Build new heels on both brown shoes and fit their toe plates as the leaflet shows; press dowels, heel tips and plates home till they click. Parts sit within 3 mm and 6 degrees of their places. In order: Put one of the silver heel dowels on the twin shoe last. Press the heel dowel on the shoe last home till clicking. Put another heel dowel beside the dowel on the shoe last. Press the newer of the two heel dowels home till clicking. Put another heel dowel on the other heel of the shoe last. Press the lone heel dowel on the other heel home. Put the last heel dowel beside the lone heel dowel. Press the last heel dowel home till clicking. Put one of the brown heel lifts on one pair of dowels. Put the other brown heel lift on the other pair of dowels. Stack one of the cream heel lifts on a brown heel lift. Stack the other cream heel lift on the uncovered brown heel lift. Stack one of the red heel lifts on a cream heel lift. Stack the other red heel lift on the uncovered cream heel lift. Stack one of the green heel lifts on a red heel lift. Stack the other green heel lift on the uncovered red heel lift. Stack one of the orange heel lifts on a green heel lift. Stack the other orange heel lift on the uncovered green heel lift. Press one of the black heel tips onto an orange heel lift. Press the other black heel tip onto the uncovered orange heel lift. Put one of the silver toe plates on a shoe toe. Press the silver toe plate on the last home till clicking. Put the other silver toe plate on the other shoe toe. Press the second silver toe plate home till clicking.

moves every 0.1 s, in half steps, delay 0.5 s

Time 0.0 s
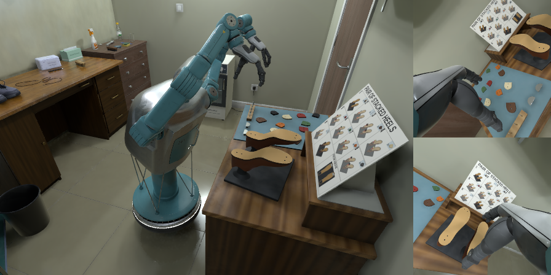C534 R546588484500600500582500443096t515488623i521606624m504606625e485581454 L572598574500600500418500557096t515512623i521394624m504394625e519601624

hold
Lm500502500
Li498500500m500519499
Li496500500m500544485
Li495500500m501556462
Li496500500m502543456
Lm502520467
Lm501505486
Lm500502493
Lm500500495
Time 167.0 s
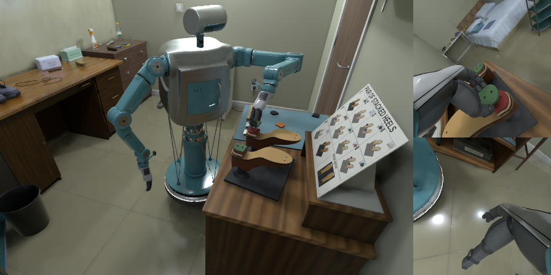C534 R409767523466586539541550424096t515488623i521606624m504606625e397645505 L561638484500600500549500587044t515483624i524423625m507424625e617592561

hold
L500516500
L500528500
L500524500
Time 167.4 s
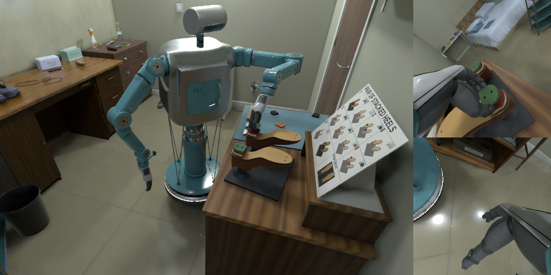C534 R409766523466586539541550424096t515488623i521606624m504606625e397645505 L560642485500600500549500587044t515483624i524423625m507424625e618594562

L500510500t500496500
Lt500498500i500501500m500501500
Lt500501500i500499500m500499500
Lt500501500i500498500m500498500
Lt500502500i500498500m500498500
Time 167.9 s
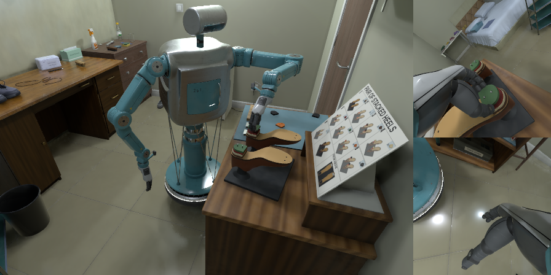C534 R409767523466586539541550424096t515488623i521606624m504606625e397645505 L560645485500600501549500587044t515483624i524423625m507424625e618596562

Lt500502500i500498500m500498500
hold
hold
hold
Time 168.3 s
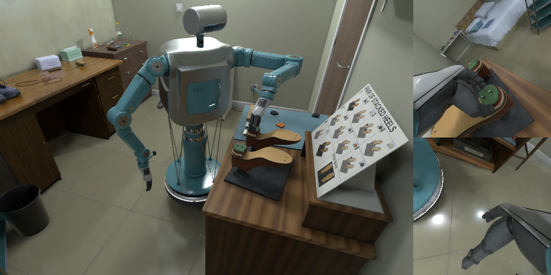C534 R409767523466586539541550424096t515488623i521606624m504606625e397645505 L560646485500600500549500587045t515483624i524423625m507423625e618596562

hold
L500470500
L506444503500498500500
L533442522498486500500e514468535
L565462544500470500500t501501500m500499500e525474572
L594482564500452500500
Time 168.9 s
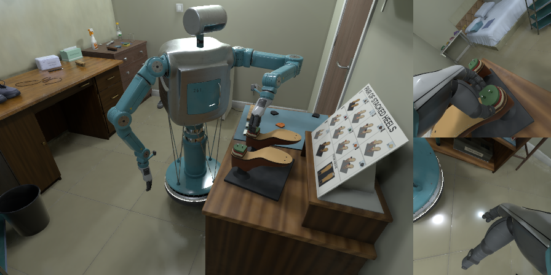C534 R409766523466586539541550424096t515488623i521606624m504606625e397645505 L560646485500600500549500587050t515486624i524420625m507421625e618596562

L607498572500438500500
L607520572500428500500
L601536569502424500500t500501500i500499500
L594552564502424498500
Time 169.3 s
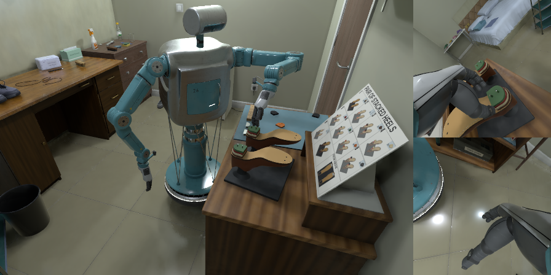C534 R409767523466586539541550424096t515488623i521606624m504606625e397645505 L565637487500600500543500590050t515486624i524420625m507420625e619592565

L593560558500424498500
L598568542500424498500
L607572526500426500500
L612572498500434500500e501514484
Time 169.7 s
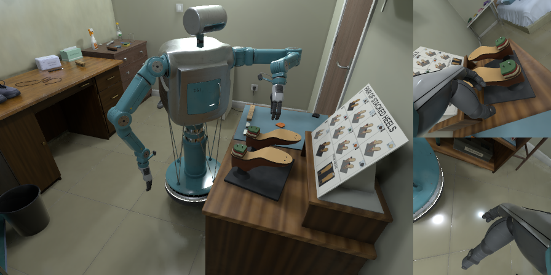C534 R409767523466586539541550424096t515488623i521606624m504606625e397645505 L586638502500600499499501600051t515486624i524420625m507420625e624592587

L615568474500444498500e503512460
L614562454500466498500
L608556445500486498500
L584542450
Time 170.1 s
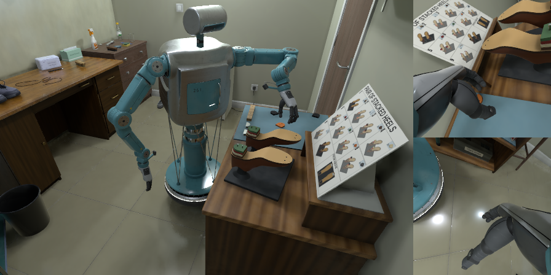C534 R409766523466586539541550424096t515488623i521606624m504606625e397645505 L607651512500600500447500585053t515487624i524419625m507420625e624596600

L556528463
L528514481
hold
hold
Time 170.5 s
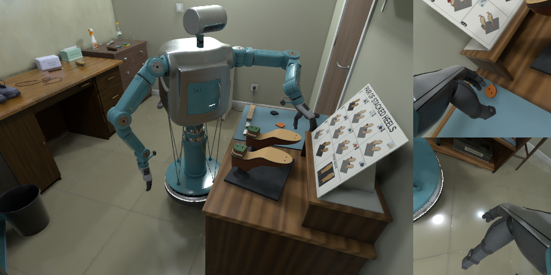C534 R409767523466586539541550424096t515488623i521606624m504606625e397645505 L630664507500600500422500563053t515487624i524419625m507420625e624599594

hold
hold
hold
L499520496500498502500
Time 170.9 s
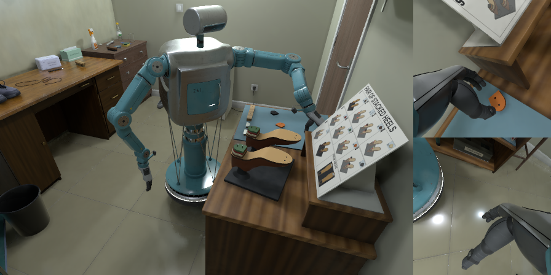C534 R409766523466586539541550424096t515488623i521606624m504606625e397645505 L641669501501600500422500562053t515487624i524419625m507420625e624602587

L499540496
L498550498
L500546500
L500538500
L500528500
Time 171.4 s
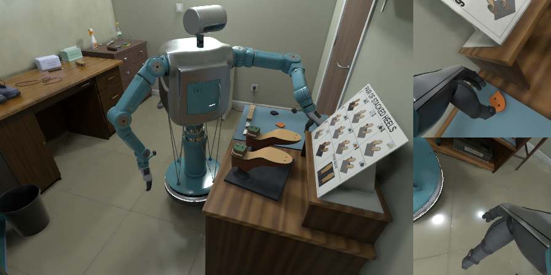C534 R409766523466586539541550424096t515488623i521606624m504606625e397645505 L640670501501600500422501562053t515487624i524419625m507420625e624602587

L500518500
L500512500
L500506500
hold
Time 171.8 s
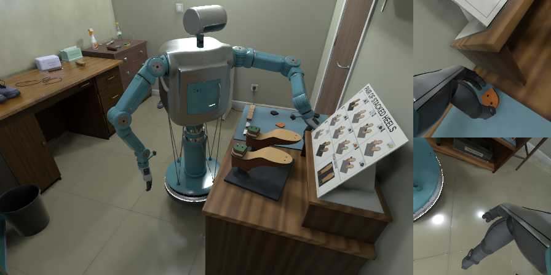C534 R409766523466586539541550424096t515488623i521606624m504606625e397645505 L640679500500600500421500562053t515487624i524419625m507420625e623605585

hold
Lt500495500i500505500m500505500
hold
Li500505500
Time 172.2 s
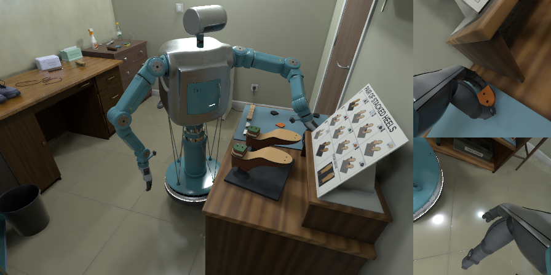C534 R409766523466586539541550424096t515488623i521606624m504606625e397645505 L640683500500600500421500562053t515487624i524419625m507420625e622607584

Lt500495500i500505500m500505500
Lt501500500i500505500m500505500
Lt500498500i499500500m499500500
Lt501493499i499501499m499501499
L500504500i499500500
Li500502500m500502500e501494496
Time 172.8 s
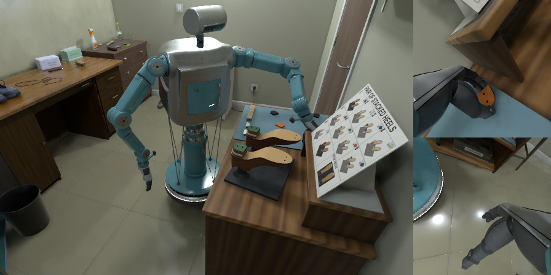C534 R409767523466586539541550424096t515488623i521606624m504606625e397645505 L640683500500600500421500562047t515486624i524424625m507424625e622607584

Lt500493500
L500490500i500503500m500503500
L500468500
L484450509
L455446526
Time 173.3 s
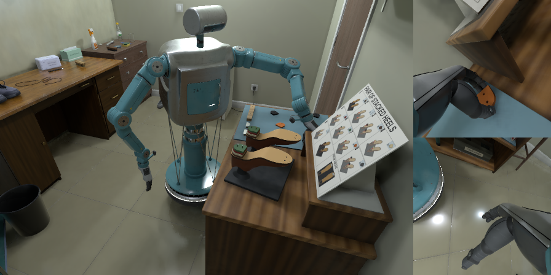C534 R409767523466586539541550424096t515488623i521606624m504606625e397645505 L640683500500600500421500562046t515486624i524425625m506425625e622607584

L430444540
L413438551500498502500
L404430547
L399424538500496500500
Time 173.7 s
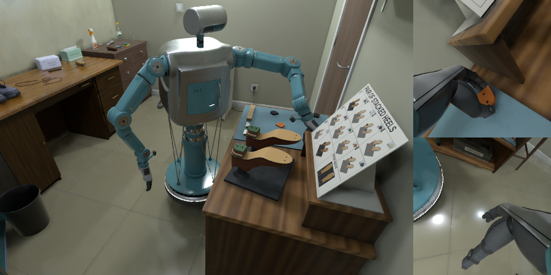C534 R409767523466586539541550424096t515488623i521606624m504606625e397645505 L640680500500600500421500562045t515485625i524425626m506425626e623606584

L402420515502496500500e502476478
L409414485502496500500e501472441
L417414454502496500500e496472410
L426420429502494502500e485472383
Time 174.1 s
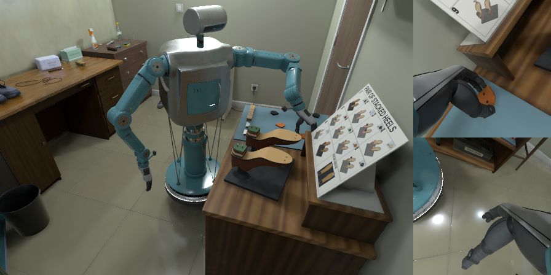C534 R409766523466586539541550424096t515488623i521606624m504606625e397645505 L628668507500600499421501561045t515485625i524425626m506425626e624602593

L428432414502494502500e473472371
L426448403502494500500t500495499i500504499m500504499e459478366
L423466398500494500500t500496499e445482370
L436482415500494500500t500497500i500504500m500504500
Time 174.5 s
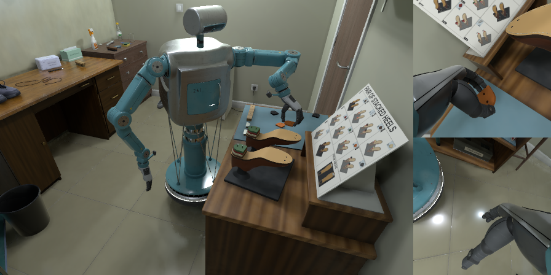C534 R409766523466586539541550424096t515488623i521606624m504606625e397645505 L608651511501600499420501559045t515485625i524425626m506425626e624597590

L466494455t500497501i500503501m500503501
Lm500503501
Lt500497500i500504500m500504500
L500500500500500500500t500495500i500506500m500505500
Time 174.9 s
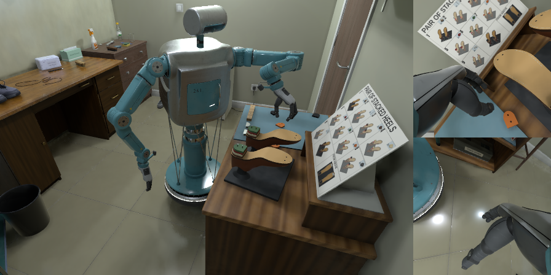C534 R409766523466586539541550424096t515488623i521606624m504606625e397645505 L593637494500600500417500556036t515479624i524428625m506428625e619592565

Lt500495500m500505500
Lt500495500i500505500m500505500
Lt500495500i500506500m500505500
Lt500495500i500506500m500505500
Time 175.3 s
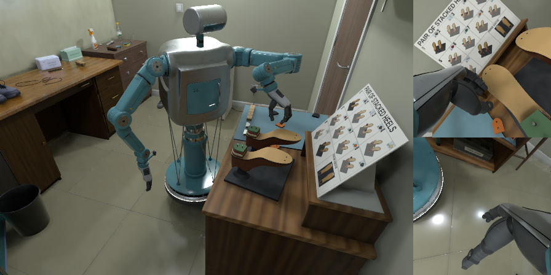C534 R409767523466586539541550424096t515488623i521606624m504606625e397645505 L584635483500600500415500553028t515475625i524432626m506432625e612590551

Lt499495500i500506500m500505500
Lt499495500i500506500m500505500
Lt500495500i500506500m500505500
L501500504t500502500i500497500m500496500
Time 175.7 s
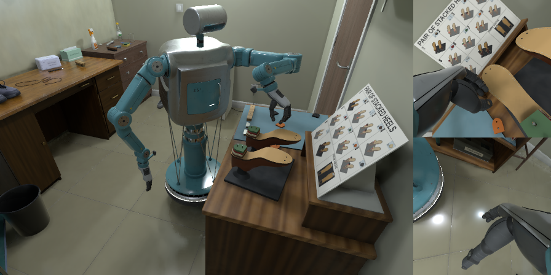C534 R409767523466586539541550424096t515488623i521606624m504606625e397645505 L584635483500600500415500553017t516470625i524438626m506438625e612590551

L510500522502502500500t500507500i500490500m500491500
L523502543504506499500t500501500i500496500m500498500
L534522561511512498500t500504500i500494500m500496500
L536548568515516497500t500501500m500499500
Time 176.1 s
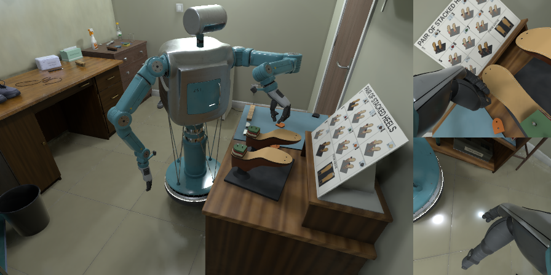C534 R409766523466586539541550424096t515488623i521606624m504606625e397645505 L584635483500600500415500553005t515464625i524445626m506444625e612590551

L529580554519518495500t500508500i500492500m500492500
L518604536519520495500t500512500i500488500m500488500e511534526
L514616525519520497500t500516500i500484500m500484500e503538515
L512612521516518499500t500515500i500485500m500485500e502540513
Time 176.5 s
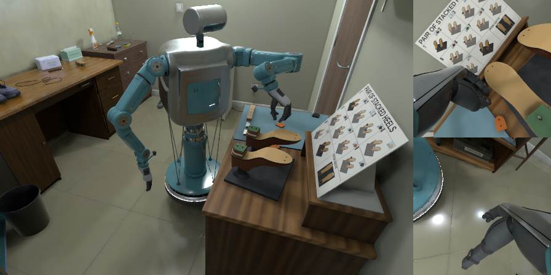C534 R409767523466586539541550424096t515488623i521606624m504606625e397645505 L586635488501600501416500555012t515467625i524440626m506439625e614590555

L509588516513512498500e499534506
L506560511506506499500e499524504
L503530505
hold
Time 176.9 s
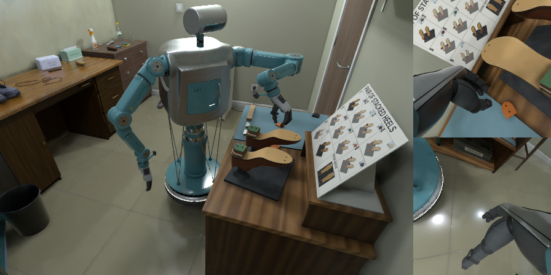C534 R409767523466586539541550424096t515488623i521606624m504606625e397645505 L592650499504599513424495565024t515472625i524434626m506434625e619596565

hold
hold
hold
hold
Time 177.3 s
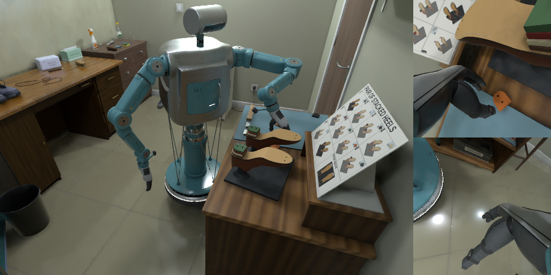C534 R409767523466586539541550424096t515488623i521606624m504606625e397645505 L594669503507597522430489571052t515487625i524419626m506419626e619603566

hold
L500520500502502500500
L498540500
L498550500502504498500
L500546498502502498500
L500538500
L500528500
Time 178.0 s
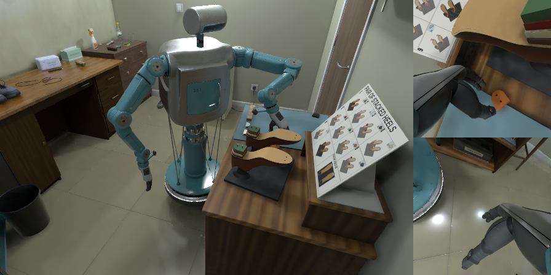C534 R409766523466586539541550424096t515488623i521606624m504606625e397645505 L595670503507597521430489571053t515487625i524419626m506419626e619604567

L500518500
L500512500
L500508500
hold
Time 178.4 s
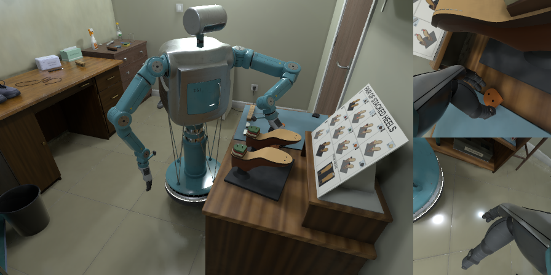C534 R409767523466586539541550424096t515488623i521606624m504606625e397645505 L595680503508597524432488572053t515487625i524419626m506419626e618608565

hold
Li501498500
L501504504498502502500
L503506507493502505500i501498499
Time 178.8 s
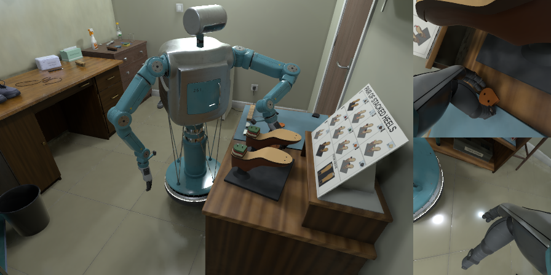C534 R409766523466586539541550424096t515488623i521606624m504606625e397645505 L595683503508597523432489572053t515487625i523419626m506419626e617610565

L503506507491500504500t500495500i500505500m500505500
Li500505500
L502504502500500502500m500505500
Lt500495500i500505500m500505500
Li500505500m500505500
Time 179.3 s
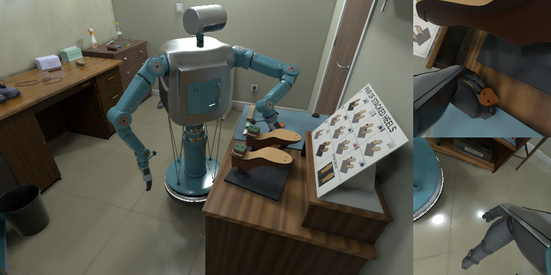C534 R409767523466586539541550424096t515488623i521606624m504606625e397645505 L595683503508597522432489572053t515487625i524420626m506419626e617610566

Li500502500m500505500
Lt500499500m500501500
Lt501494499i500502499m500501499
Lt501493499i500503499m500502499
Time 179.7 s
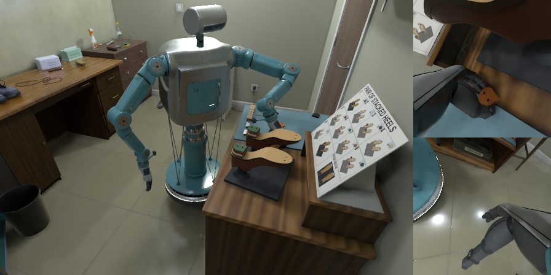C534 R409767523466586539541550424096t515488623i521606624m504606625e397645505 L595683504506598518432491573048t515486625i524424625m506424625e618610568

hold
hold
hold
L502498502e500492498
L502486502
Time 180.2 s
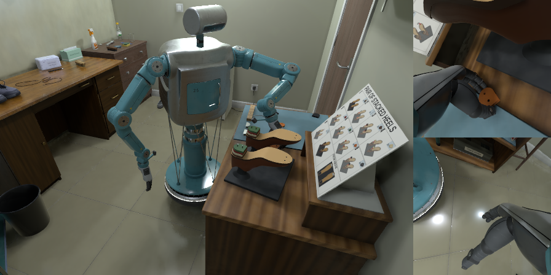C534 R409767523466586539541550424096t515488623i521606624m504606625e397645505 L595683503505598518432490573046t515487625i524426625m506427626e618610568

L500470500
L500458500
L500464500
L500482500
hold
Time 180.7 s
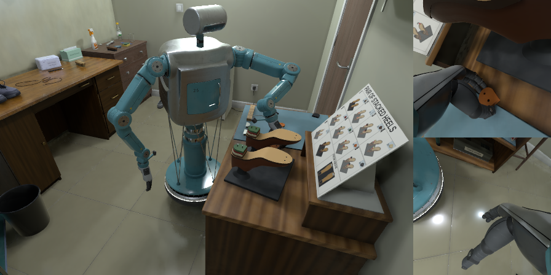C534 R409766523466586539541550424096t515488623i521606624m504606625e397645505 L595683504505598518432490573044t515486624i524426625m506427625e618610568

hold
hold
L500480500
L498460498500504500500
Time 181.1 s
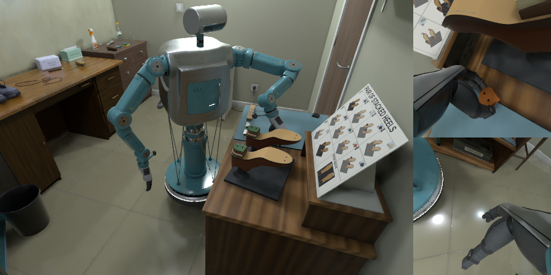C534 R409766523466586539541550424096t515488623i521606624m504606625e397645505 L595676504506598518432491573044t515486624i524426625m506427625e619607569

L491442494500522500500
L483436493502542500500
L479432490504558501500t499493499i499503500e510460522
L479434490506568501500e510456524
L479438490506572501500
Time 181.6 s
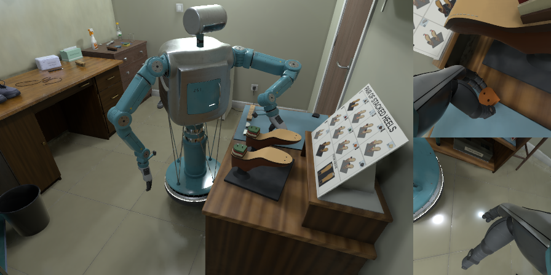C534 R409767523466586539541550424096t515488623i521606624m504606625e397645505 L595675504506598518432490573044t515486624i524426625m506427625e619606569

L481442490506572503500
L483446491506572503500
L485448491506574503500
L483452493505574505500
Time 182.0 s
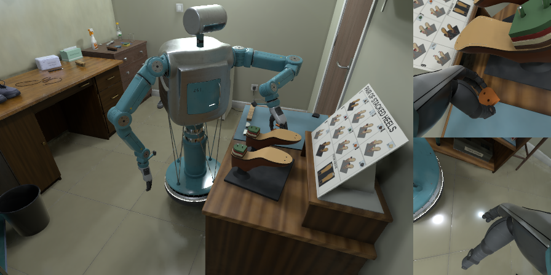C534 R409766523466586539541550424096t515488623i521606624m504606625e397645505 L592662502510598517454490588044t515486624i524426625m506427625e621599573

L483454491505572505500
L478458488505572505500t501494500m500504499e495484481
L472464485505572507500e492486468
L465472481505574507500e488494455
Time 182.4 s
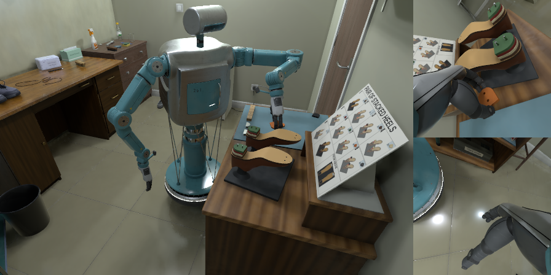C534 R409766523466586539541550424096t515488623i521606624m504606625e397645505 L588650500517598514503485599044t514485624i524426625m506427625e623593578

L461480479505574507500e484502444
L459488478505572507500e479506435
L458492476506572509500e473508428
L456496476506572509500e465510422
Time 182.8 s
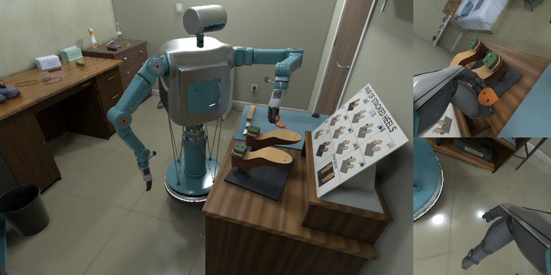C534 R409766523466586539541550424096t515488623i521606624m504606625e397645505 L585640498520598508553483583044t514485624i524426625m506427625e622590577

L454498473504572509500e458510419
L452502473504572509500e448510415
L449500468504572511500e438508415
L441502465506572511500
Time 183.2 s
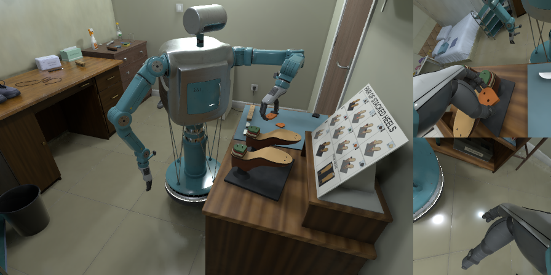C534 R409767523466586539541550424096t515488623i521606624m504606625e397645505 L577635494517599502588485545044t514486624i524426625m506427625e619589566

L439504464506568511500
L445504470502554509500
L460502476501536506500
L480502488500518502500
